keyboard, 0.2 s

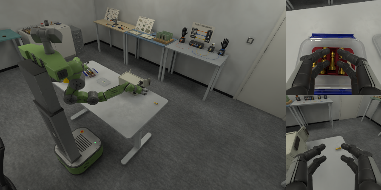R 80 969 1224, 66 54 52, 62 0 -78, 40, tips 18 -28 147, 18 28 146, -18 28 147, -18 -28 146. L -634 1157 1811, 46 81 37, 63 0 -78, 18, tips 18 17 147, 18 -17 147, -18 -17 146, -18 17 147. Base. Camera 1202, 4 64 77, 100 -6 0

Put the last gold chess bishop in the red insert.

L> r25 x1
